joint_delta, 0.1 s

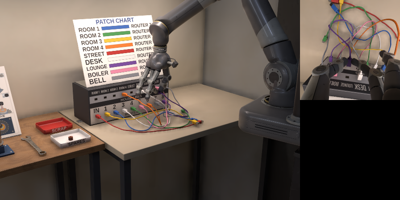R joints 15 27 24 101 -33 60 -81, 618 28 137, 7 -3 -100, 15 99 -2, 8, tips 0 -18 175, 30 94 176, 0 13 177, -30 96 176. Torso joints 773. Base. Camera -402 1374 604, 59 -75 -29, -78 -62 0

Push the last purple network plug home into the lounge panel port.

R494535494450486515493492t500524488i500500500m500464479r500500500 B500500500
